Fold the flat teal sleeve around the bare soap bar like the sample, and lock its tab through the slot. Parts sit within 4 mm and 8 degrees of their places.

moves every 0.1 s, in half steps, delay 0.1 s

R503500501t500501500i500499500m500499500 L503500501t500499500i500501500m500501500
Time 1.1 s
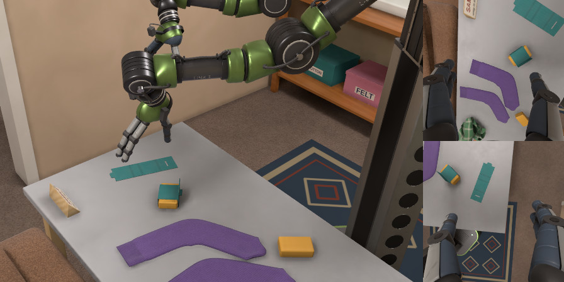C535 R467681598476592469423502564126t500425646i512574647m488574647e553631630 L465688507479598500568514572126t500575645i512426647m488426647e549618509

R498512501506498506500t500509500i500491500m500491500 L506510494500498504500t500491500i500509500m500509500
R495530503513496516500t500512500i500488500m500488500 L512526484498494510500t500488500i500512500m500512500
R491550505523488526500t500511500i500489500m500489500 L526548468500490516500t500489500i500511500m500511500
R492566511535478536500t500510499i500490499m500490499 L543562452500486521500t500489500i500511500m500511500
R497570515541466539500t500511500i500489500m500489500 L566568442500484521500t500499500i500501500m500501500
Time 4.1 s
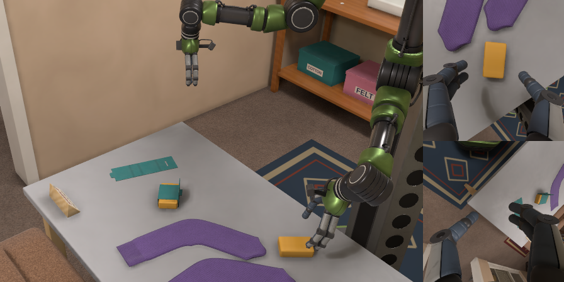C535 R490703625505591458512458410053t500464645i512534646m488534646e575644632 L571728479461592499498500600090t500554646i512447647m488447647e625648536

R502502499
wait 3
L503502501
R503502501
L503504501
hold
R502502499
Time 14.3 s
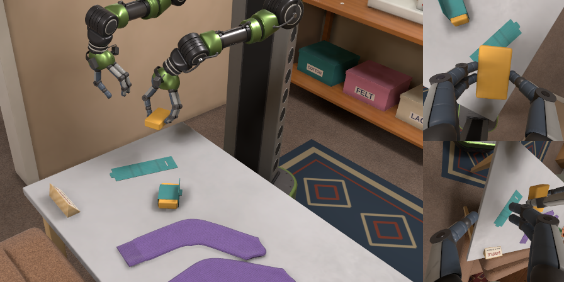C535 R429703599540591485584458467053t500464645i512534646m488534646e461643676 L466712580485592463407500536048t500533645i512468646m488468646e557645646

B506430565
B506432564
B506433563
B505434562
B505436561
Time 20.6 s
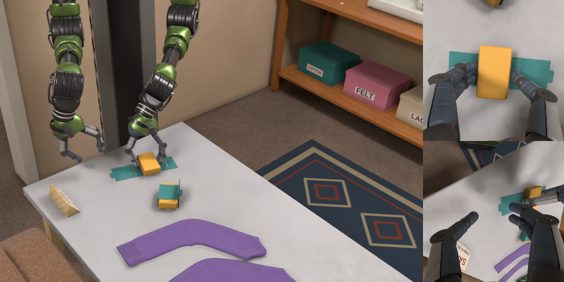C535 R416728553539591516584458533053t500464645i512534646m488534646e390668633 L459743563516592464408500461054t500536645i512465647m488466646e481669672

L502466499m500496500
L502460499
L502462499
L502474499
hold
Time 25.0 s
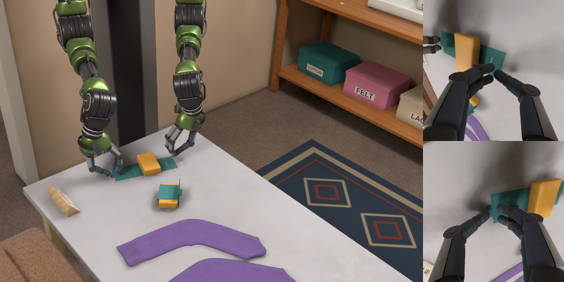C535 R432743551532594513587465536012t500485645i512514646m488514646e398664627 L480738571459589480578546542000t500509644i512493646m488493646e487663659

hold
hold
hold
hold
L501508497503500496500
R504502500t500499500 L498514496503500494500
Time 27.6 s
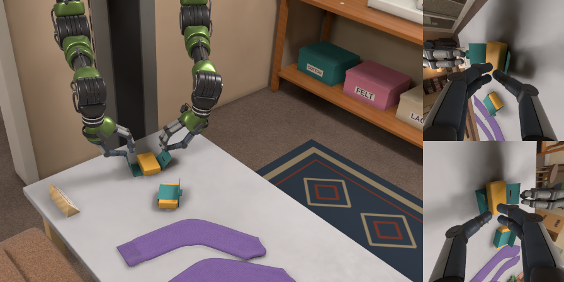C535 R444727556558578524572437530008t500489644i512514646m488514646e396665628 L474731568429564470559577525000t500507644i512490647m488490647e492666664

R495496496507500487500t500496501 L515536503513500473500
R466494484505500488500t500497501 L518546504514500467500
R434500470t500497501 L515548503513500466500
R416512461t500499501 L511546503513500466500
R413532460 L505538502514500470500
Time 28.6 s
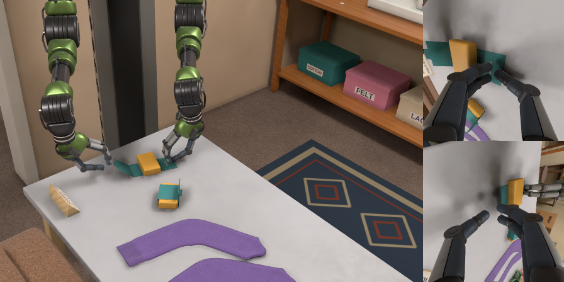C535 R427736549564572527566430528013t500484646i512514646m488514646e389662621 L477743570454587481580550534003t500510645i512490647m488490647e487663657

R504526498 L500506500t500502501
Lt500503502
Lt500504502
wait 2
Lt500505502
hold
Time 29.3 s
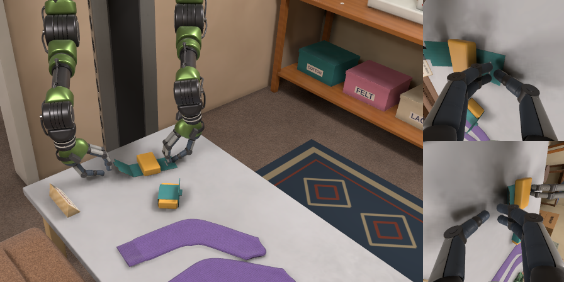C535 R427740549564572527567431528013t500484646i512514646m488514646e390661619 L477743570454587481580550534002t500509645i512490647m488490647e487662657

R503502496 Lt500506502
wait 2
Lt500506502
Lt500506503
R504502498 Lt500507503
hold
R506504499
R511504503
R522502507 L500510500
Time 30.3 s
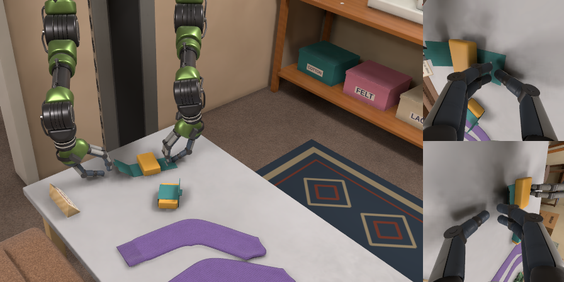C535 R427740548564572527567431528013t500484646i512514646m488514646e390661619 L477743570454587481580550534003t500510645i512490647m488490647e487662657

R534498513 Lt500507503
R545498517501500497500 Lt500508503
R553504519503500494500
R556510520504500491500
R557516522506500490500
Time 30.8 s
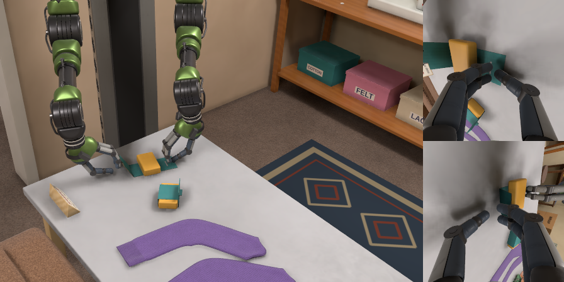C535 R435740552566570527565429527013t500484646i512514646m488514646e392662621 L477743570454587481580550534003t500510645i512490647m488490647e487662657

R555516518505500488500 Lt500509503
R550516517505500488500
R542512514504500491500
R533508512
R528502510 Lt500509503
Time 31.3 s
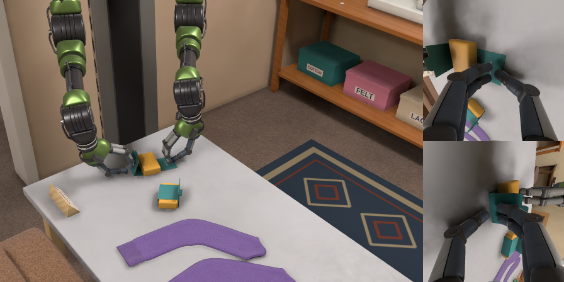C535 R444742555570565529560424525013t500484646i512514646m488514646e394661620 L477743570454587481580550534003t500510645i512490647m488490647e487662657

R520498508
R515492503i500501500 Lt500510503
R513488502t500500499m500501500
R513486502t500501499
R515486503t500502499 L503512501
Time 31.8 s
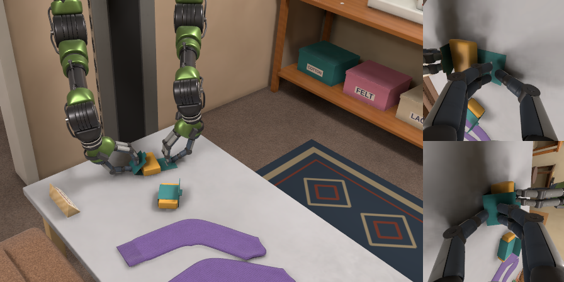C535 R447740557570565529560424525014t500483646i512514646m488514646e395662622 L477743569454587481580550534004t500511645i512490647m488490647e487662656

R516486505
R519488506
R519490506t500502500
R522494507499500503500
R522498507497500506500 Lt500510503
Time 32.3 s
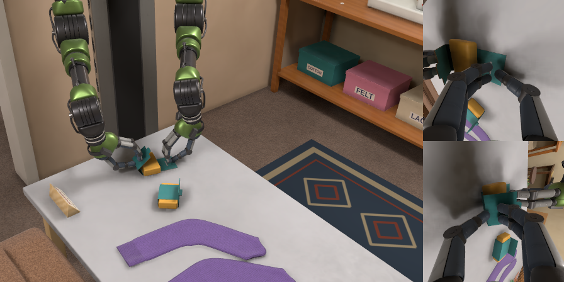C535 R449737558570565529560424525012t500485645i512515646m488515646e396663623 L477743569454587481580550534003t500510645i512490647m488490647e487662656

R522502507496500514500
R519506506492500523500t500499500 Lt500511503
R518512504487500532500
R515512503484500538500t500497501 Lt500511504
R513510502481500542500
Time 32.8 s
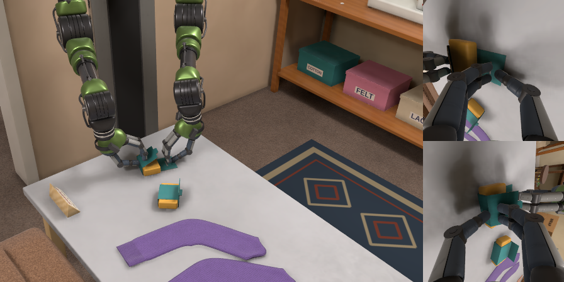C535 R452738559561575526569434529012t500486645i512515646m488515646e398664626 L477743569454587481580550534003t500510645i512490647m488490647e487662656

R510508502486500537500
R506508499489500526500 Lt500512504
R504508498 L504506503499500503500
R503510496497500506500 L508496502498500508500
R501510497 L515492508493500517500
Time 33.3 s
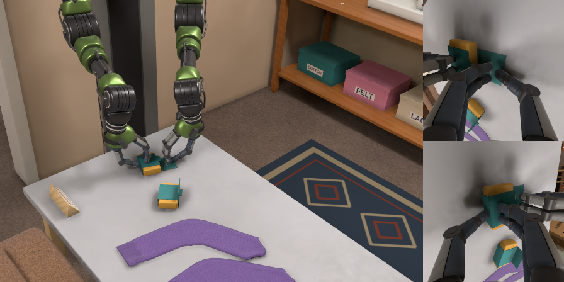C535 R453739559545587519580451534015t500484646i512515646m488515646e403664628 L477743569453586480579551533005t500512646i512490647m488490647e487663657

Rt500501500i500499500m500499500 L527490513491500525500
L529492512489500526500t500507502
Ri500498500m500498500 L523496508t500499500
Ri500497500m500497500 Lt500496499
Lt500492498
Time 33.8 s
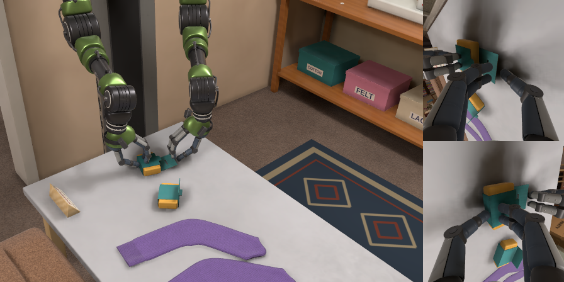C535 R453739559545587519581451534014t500485646i512516646m488516646e403664628 L481741571442578476572562530012t500519648i512490647m488490647e491665662

Lt500493497
Ri500497500m500497500 Lt500495498
Ri500496500
Rm500496500
hold
Ri500496499 L504506498
Rm500496499
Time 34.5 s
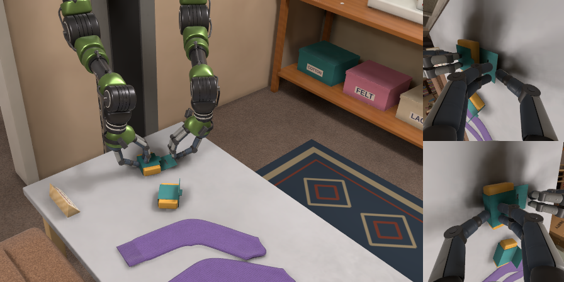C535 R453739559545587519580451534013t500485646i512515647m488515647e403664628 L481741572442578476572563530004t500512646i512490647m488490647e491665662

Ri500496499
hold
Ri500496499m500496499
hold
L501504497499500503500
R502510499 L504512498496500514500
L504520500492500523500
Ri500495498m500496498 L501518497492500523500
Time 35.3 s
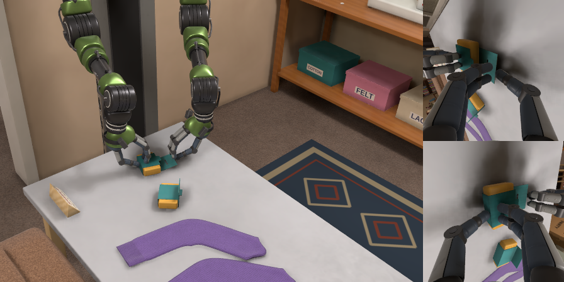C535 R453739559545587519580451534013t500485646i512515647m488515647e403664628 L481741571441577475571564529004t500511646i512490647m488490647e491665662

R502508499 L493512495
L490500494498500508500
R502508499 L492490493498500505500
L494480494497500506500
L493474495494500510500
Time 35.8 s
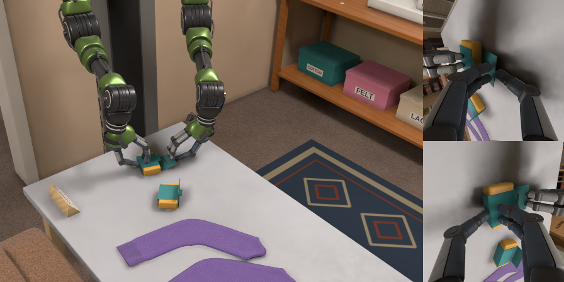C535 R453739559545587519581451534012t500484646i512514646m488513646e403664628 L479742571433569472563573527004t500511646i512490647m488490647e493665662

Ri500497500m500498500 L490470494495500512500
Rt500500499 L485470492497500511500
Ri500498500m500499500 L481472490496500509500
L477476487498500508500
L475480486498500508500
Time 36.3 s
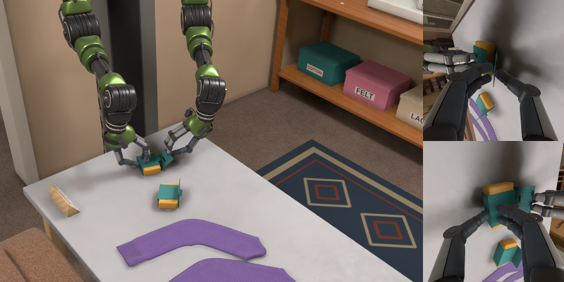C535 R453739559545587518581451534012t500484645i512513646m488513646e403664628 L477736570429564470559577525004t500512646i512490647m488490647e493666664

Ri500499500m500500501 L474482485498500508500
L468486483496500509500
Rm500501501 L466490482496500509500t500499500
Rt500500501 L471494484
Ri500500501 L480498488498500505500
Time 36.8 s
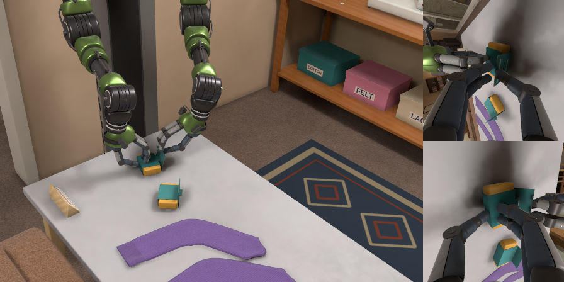C535 R453739559545587518581451534012t500484645i512513646m488513646e403664628 L471732567426559469555581523004t500512646i512490647m488490647e492666663

Rm500501501
hold
Rm500502501 L499504498
hold
Lt500499499
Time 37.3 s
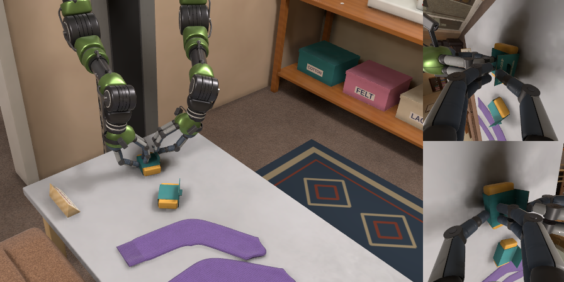C535 R453739559545587518581451534012t500484646i512514647m488514646e403664628 L468731566424557468553582522004t500511646i512490647m488490647e491665662

hold
R502504499t500494499i500507500m500508500 L506500499t500506499i500493500m500494500
R496492497t500486500i500517500m500515500 L515492503t500517499i500485500m500485500
R488476495t500483500i500525500m500517500 L527484508503500496500t500524500i500478500m500478500
R473458487499500503500i500515500 L539474513506500486500t500518501
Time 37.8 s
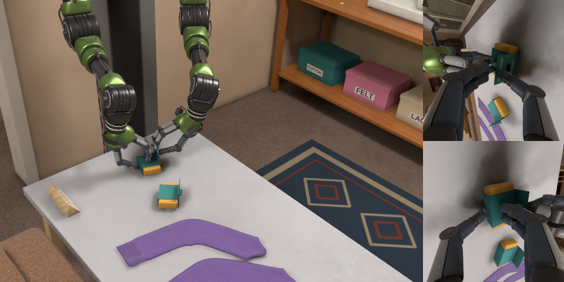C535 R452738559545587519581452534038t500473646i512528647m488527647e402664629 L469730566424558469553582522030t500525645i512478647m488478647e491666663

R461448482i500506500 L546466518511500474500t500509501
R450442479498500505500 L549462519515500465500
R446440475498500505500i500499500 L552462520517500459500
R443440474497500506500i500499500 L552462520519500456500
R443442474498500505500 L552462520518500457500
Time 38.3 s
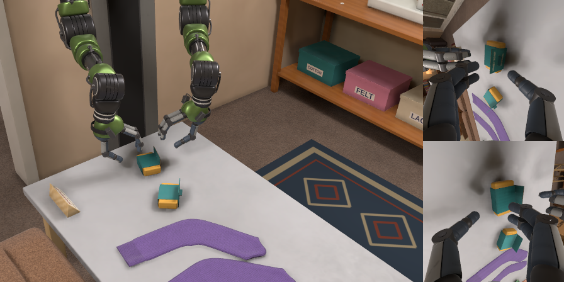C535 R444728555543589517582454534050t500466646i512534647m488533647e399665629 L478724570437573474568568528050t500534646i512467647m488467647e491666665

R447448476498500505500 L548464517518500461500
R455454479498500505500 L542468514516500466500
R466464484 L532476510513500473500
R477474487500500504500 L524484507509500479500
R487486493 L515492503
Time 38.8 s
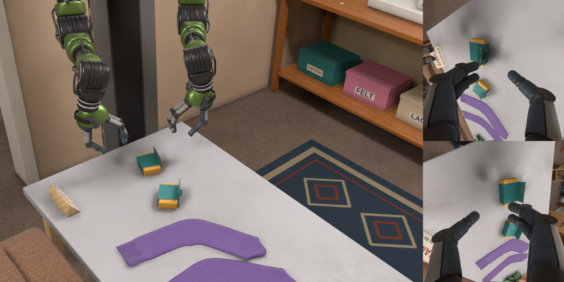C535 R434718551540590516583457535050t500466646i512533647m488533647e396665629 L486718574457589482582546534050t500534646i512467647m488467647e489666663

hold
hold
hold
hold
hold
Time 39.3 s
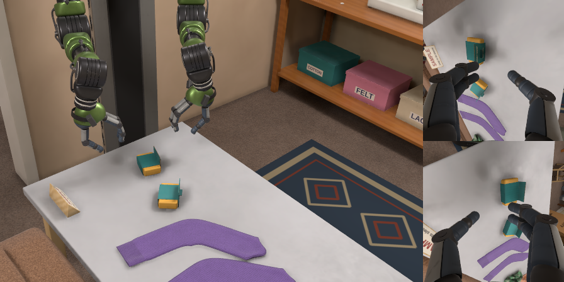C535 R433716551539591516584458535050t500466646i512533647m488533647e396665628 L487717574461591484584542535050t500534646i512467647m488467647e489665662

hold
hold
hold
hold
hold
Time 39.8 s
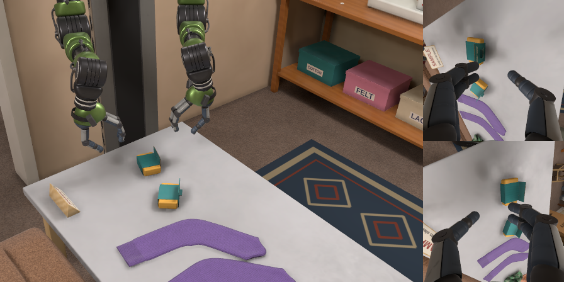C535 R433716551539591516584458535050t500466646i512533647m488533647e396665628 L487717574461591484584542535050t500534646i512467647m488467647e489665662

done
